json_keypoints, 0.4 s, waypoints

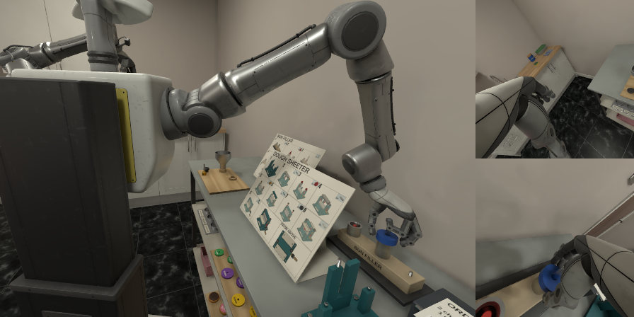R 65 -784 119, -1 0 -100, -50 -87 0, 57, tips 13 14 134, 26 88 136, 7 87 135, -11 43 71. L 592 247 522, 0 0 -100, -100 0 0, 104, tips 9 10 133, 25 -112 135, 7 -113 135, -11 -113 131. Base. Camera -494 -376 491, 96 6 -29, 7 -100 4
{"right": {"points": [65.9, -784.3, 239.0, 84.2, -750.4, 119.0, 45.8, -817.4, 119.0], "thumb": [12.6, 14.0, 134.0], "index": [25.5, 87.6, 135.7], "middle": [6.9, 87.3, 135.2], "ring": [-10.7, 43.0, 71.1]}, "left": {"points": [592.3, 247.1, 642.3, 530.2, 247.3, 522.5, 653.9, 247.3, 522.2], "thumb": [8.8, 10.0, 133.1], "index": [24.9, -112.4, 134.8], "middle": [6.5, -112.6, 135.3], "ring": [-11.3, -113.2, 131.3]}, "base": [0.0, 0.0, 0.000]}

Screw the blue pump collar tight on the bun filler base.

{"right": {"points": [65.4, -783.5, 239.5, 82.2, -754.2, 119.5, 46.6, -811.7, 119.5], "thumb": [13.6, 19.0, 134.0], "index": [25.5, 82.6, 135.7], "middle": [6.9, 82.1, 135.2], "ring": [-10.7, 43.6, 70.7]}, "left": {"points": [591.9, 247.9, 642.3, 529.7, 248.0, 522.5, 653.4, 248.1, 522.2]}}
